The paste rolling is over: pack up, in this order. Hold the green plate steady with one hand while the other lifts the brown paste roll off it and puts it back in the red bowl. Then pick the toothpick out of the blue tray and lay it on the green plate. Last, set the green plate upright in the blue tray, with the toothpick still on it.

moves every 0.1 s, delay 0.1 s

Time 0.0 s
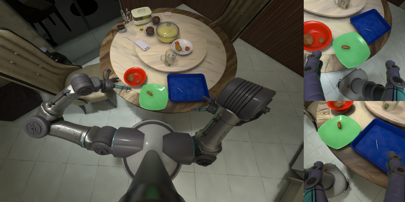C569 R566632298448565555571498570083t500450596i508549597m492549597e557558274 L465609313559568543574476437083t500550596i508451597m492451597e399600263

hold
R500502500 L500502500
R500508500e500508500 L500508500e500508500
R500516500e499517499 L500516500e500517500
R500522500e500522500 L500522500e500523500
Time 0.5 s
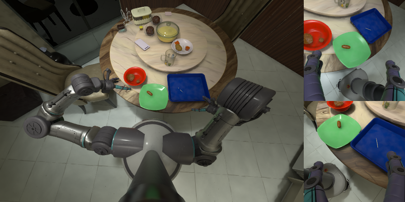C569 R566633298448565555571498570083t500450596i508549597m492549597e557557274 L465609314559568543574476437083t500550596i508451597m492451597e399599263

R500526500e504524503 L500526500e499524499
R500524500e503522502 L500524500e500522499
R500522499e501521500 L500521500e500521500
R500521499e500521500 L500520499e500521500
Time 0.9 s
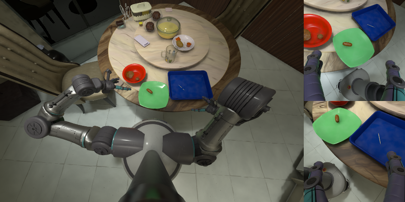C569 R566634298448565555571498570083t500450596i508549597m492549597e558559275 L465610314559568543574476437083t500550596i508451597m492451597e399601263

R500520500e499521500 L500520499e500520500
R500520500e499520500 L500520500e500520500
R500519500e499520499 L500519500e500520501
R500514500e495518497 L500514500e501518501
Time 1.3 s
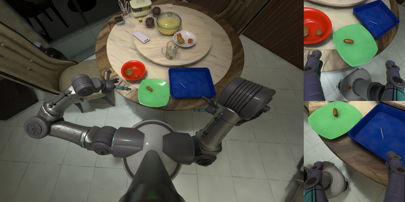C569 R566634298448565555571498570083t500450596i508549597m492549597e558559275 L465610313559568543574476437083t500550596i508451597m492451597e399601263

R500506500e495510497 L500506500
L500501500
hold
hold
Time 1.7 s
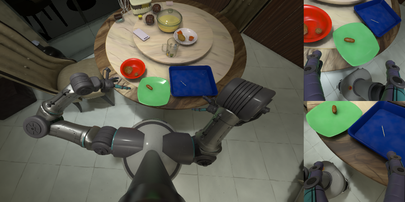C569 R566632298448565555571498570083t500450596i508549597m492549597e557558274 L465609314559568543574476437083t500550596i508451597m492451597e399600263

hold
R494501502497504505500t500501500i500499500m500499500 L507504506503507505500t500499500i500502500m500502500
R488502504493507509500t500505500i500495500m500495500 L514508513505515510500t500495500i500505500m500505500
R485504506490509512500t500508500i500492500m500492500 L517514516507521512500t500492500i500508500m500508500
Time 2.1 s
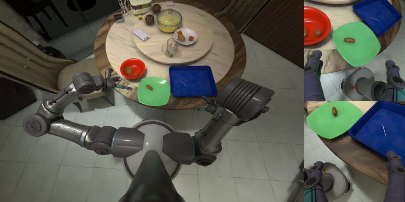C569 R564632299446564555575506566083t500452596i508547597m492547597e556559275 L468610316558571539568484428083t500548596i508453597m492453597e401596267

R484505507489511514500t500510500i500490500m500490500 L517520516508524513500t500490500i500510500m500510500
R483506507489511514500t500510500i500490500m500490500 L517522516508525513500t500489500i500511500m500511500
R482507507488511514500t500509500i500489500m500489500 L517523515508525512500t500491500i500511500m500511500
R482508507488511515500t500507500i500489500m500489500 L516524515508525511500t500493500i500511500m500511500
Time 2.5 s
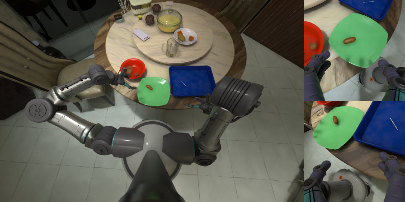C569 R556635302442562553580532550060t500463596i508535597m492535597e553560278 L475620323556578526538504408059t500536596i508465597m492465597e407590277

R482508507488511515500t500506500i500489500m500489500 L516524515508526510500t500495500i500511500m500511500
R483508507487511514500t500505500i500489500m500489500e494507509 L516524515507527509500t500495500i500511500m500511500e520504527
R483508506487511514500t500506500i500489500m500489500e494507509 L516524515507527508500t500494500i500505500m500505500e521507527
R483509507487511514500t500507500i500488500m500488500e497507509 L516524515507528508500t500492500i500505500m500505500e523508526
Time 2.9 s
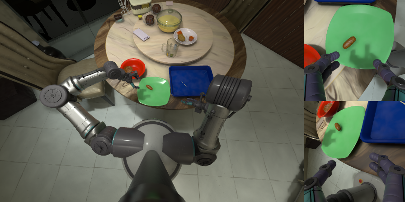C569 R548639305438559551577557528041t500470597i508523597m492523597e551563281 L482631329553584513498517401042t500530596i508477597m492477597e416591289

R484510507487511514500t500508500i500489500m500489500e499508509 L516524515507528507500t500492500
R484510506487510514500t500508499i500494499m500494499 L516524515506528505500t500498499i500506499m500506499
R484511506486510514500t500509499i500496499m500496499 L515524514505528505500t500484496i500515496m500515496
R486514505486510514500t500511500 L514521513505526504500t500498500i500499500m500499500
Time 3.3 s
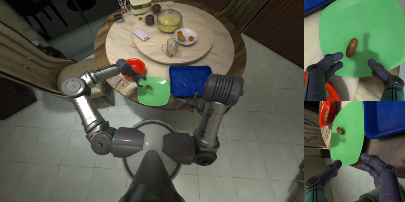C569 R541643307433556549566575503022t500479596i508513597m492513597e551567285 L489641336548588499456523413028t500522596i508483596m492483596e427596300

R489515505487509513500t500508498i500492498m500492498 L512518511504521502500i500496501m500496501
R491516504488507511500t500500501i500499500m500499500 L507511506502512501500
R493515502491506508500t500501500 Lt500502500
R496509501495504505500t500504499i500499500m500499500 L500500500501501500500
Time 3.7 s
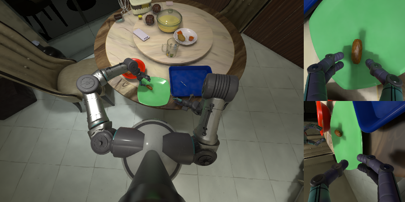C569 R537651309430553548551584480014t500485596i508511596m492511596e554573290 L492646339545589493439524424030t500521596i508480597m492480597e433599304

Rt500517493i500489496m500489496 L500499500
Rt500501500i500501500m500501500
Rt500497502i500504501m500504501
R499501500 L500502500
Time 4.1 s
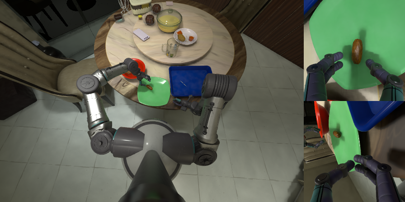C569 R536651309430553548550584480006t500491595i508508595m492508595e554574291 L492646339545589493439525425030t500521596i508479597m492479597e433599304

R494512504 L503513499500498500500
R488521508e493521514 L506525498500497500500
R486520510 L506527498500498500500
R486513509 L505522499500499500500
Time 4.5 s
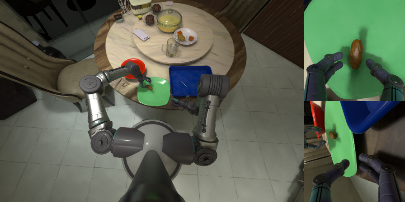C569 R532658312430553547550584480013t500488596i508512596m492512596e552580295 L494655338545589494441525423030t500521596i508479597m492479597e434603304

R488507507 L505516499
R491504506 L504512499e502509501
R495502503 L502506499
Rm500502501
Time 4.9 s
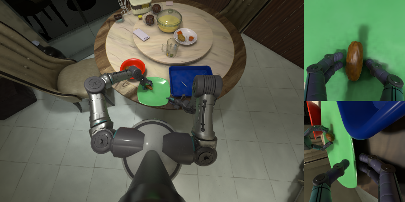C569 R528660315430553548550584480011t500488596i508511596m492509596e550582296 L495660338545589494442525423029t500520595i508479597m492479597e436606306

Rm500503501
Rt500502500i500499501m500501501 Lt500502501
R499501500t500506500i500496501m500497501
Ri500496500
R500501500t500506500i500494500m500496501
Rt500506500i500494500m500495500 Lt500503501
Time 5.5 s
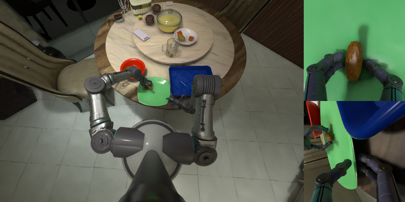C569 R528660315430553547550584480003t500493596i508507597m492507597e550582296 L495660338545589494442524423029t500520596i508479597m492479597e436606305

Rt500501500i500495500m500495500
Rt500508496i500495497m500494497
Rt500522485i500484490m500484490
Rt500530472i500476482m500476482
Rt500531469i500474480m500474480 Lt500504502
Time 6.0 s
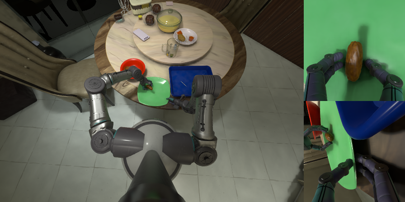C569 R528660315430553548550584480000t500495596i508504596m492504597e550583296 L495660338545589494442525423030t500520596i508479597m492479597e436606305

Rt500530470
Rt500529472 Lt500500501i500502500m500502500
R501500500m500474480 Lt500496500i500506500m500506500
Lt500494500
Li500506500m500506500
Lt500497499i500502499m500502499
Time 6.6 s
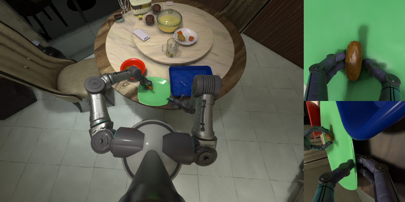C569 R528660315430553548550584480000t500496595i508504596m492504597e550583296 L495660338545589494442524423021t500516596i508484597m492484597e436606305

Lt500497499i500503499m500503499
L500499501t500497499m500503499
L499493502
L498485503500499500500
L497477504500496501500
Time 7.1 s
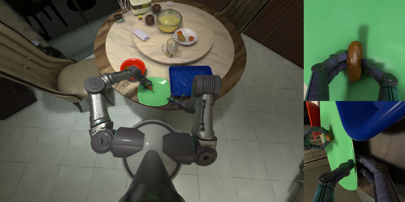C569 R528660315430553548550584480000t500496595i508504596m492504597e550582296 L495657339545589495442525422016t500514596i508486596m492486596e435604305

L496472505500492502500
L494471507500487502500
L492472509500484502500
L489475513499483502500
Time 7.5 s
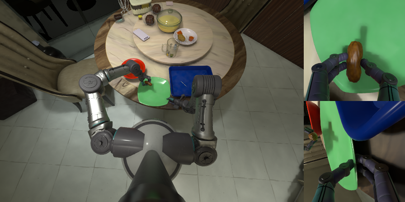C569 R528660315430553548550584480000t500496595i508505596m492504597e550583296 L493647342543590501453523415015t500513596i508486596m492487596e434596303

L486480517499482502500
L484485520500482501500e498495498
Rt500529474i500474480m500474479 L483490522501482501500e499498499
L482494523501482501500e501499500
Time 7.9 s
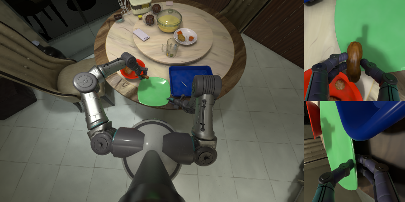C569 R528660315430553548550584480000t500496595i508505596m492504597e550582296 L486639349540591511477522405015t500513596i508487596m492487596e433593302

L481497524501482500500
L481500524501482500500
L481503524501482500500
L482505524501482499500
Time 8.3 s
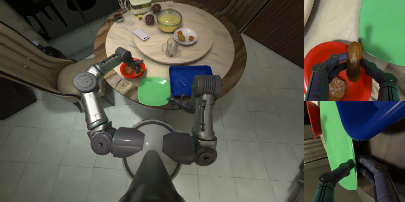C569 R528660315430553548550584480000t500496595i508504596m492504596e550582296 L478638360534591523503523403015t500513596i508487596m492487596e435594303

L482506523502483498500
L482506523502483498500
L482506522502483498500
L489504513501490498500
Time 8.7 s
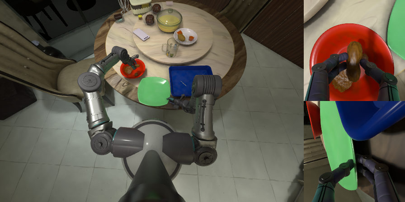C569 R528660315430553548550584480000t500496595i508504596m492504596e550582296 L470640370530590533529524408015t500513596i508487596m492487596e437597305

hold
L500499500500499500500
hold
hold
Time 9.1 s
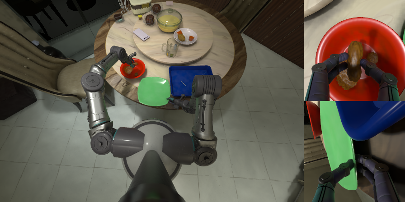C569 R528660315430553548550584480000t500496595i508504596m492504596e550582296 L468641372528589535535525410015t500513596i508487596m492487596e438597305

L503519503
L505537506
L504538506
L503530503
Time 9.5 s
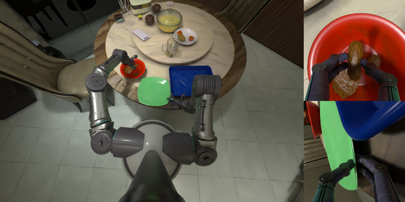C569 R528660315430553548550584480000t500496595i508504596m492504596e550582296 L469651374528589535535524410015t500513596i508487596m492487596e441604307

L502521501
L500515500
Rt500528475i500473479m500473479 L500508500t500501500i500499500m500499500
Lt500504500i500496500m500496500
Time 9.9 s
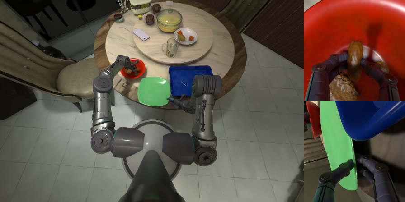C569 R528660315430553548550584480000t500496595i508504596m492504596e550582296 L469660375528589535535525410014t500513596i508487596m492487596e443608308

Lt500506500i500495500m500494500
Lt500506500i500495500
hold
Lt500504501
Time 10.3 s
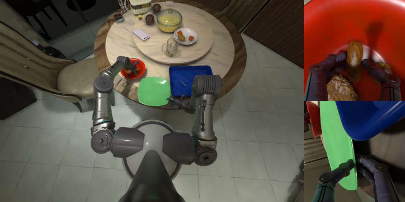C569 R528660315430553548550584480000t500496595i508504596m492504596e550582296 L470660375528589535535525410026t500518595i508481596m492481596e443608308

Lt500504501
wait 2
Rt500517490i500485491m500484491 L500493500t500504501
Rt500501500i500499500m500499500 L500485500
Rt500499500i500501500m500501500 L499477499t500501500e493489497
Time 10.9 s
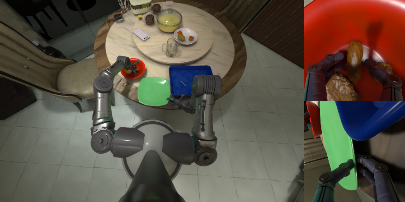C569 R528660315430553548550584480000t500495595i508505596m492504597e550582296 L470658375528589535535524410029t500521596i508481596m492481596e442606307

L497472497t500498499
Rt500500499i500501499m500501499 L495466494
Rt500500499 L494465492t500498500
Rt500496500i500505500m500505500 L496477495
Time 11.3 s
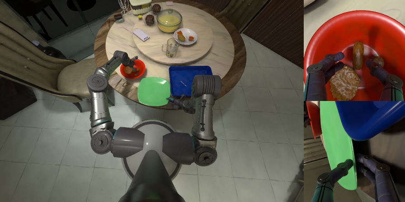C569 R528660315430553548550584480002t500493596i508506596m492506597e550583296 L468645373528589536535525410028t500520596i508481596m492481596e437599305

Rt500494500m500506500 L499492498
hold
R501499499t500498500i500504501m500507501
R504497497 L500499500
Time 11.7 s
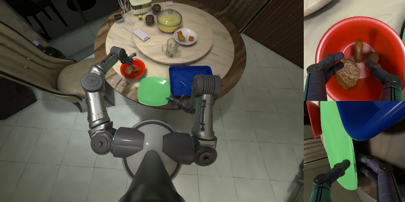C569 R528660315430553548550584480009t500487596i508509596m492507596e550582296 L468642372528589535535525410027t500519596i508481596m492481596e437597305

R508493494i500504500m500507501
R510487493i500501500m500506501
R511481492m500501500
R510473492m500498500
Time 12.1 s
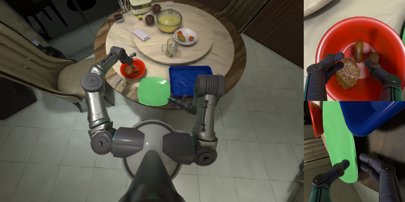C569 R532656312430553548550584480014t500488596i508513597m492514597e552577293 L467641372528589535535525410027t500519596i508481596m492481596e437597305

R509468493e497471479
R506478496
hold
L500500500
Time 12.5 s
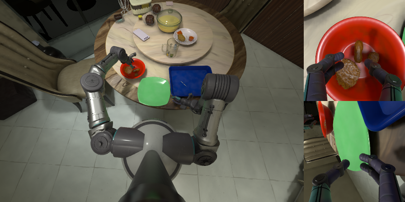C569 R535646310430553548550584480013t500488596i508512597m492512597e552569287 L468641372528589535535525410027t500519596i508481596m492481596e437597305

hold
Rt500499500
Rt500494502i500505502m500505502
Rt500482504i500517503m500517503
Rt500470502i500529502m500530502
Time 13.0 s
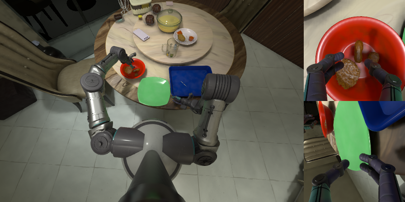C569 R535646310430553548550584480018t500485597i508514598m492514598e552569287 L467641372528589535535525410027t500519596i508481596m492481596e437597305

Rt500471499i500531498m500532498
Rt500477497i500523497
Rt500488497m500512497
hold
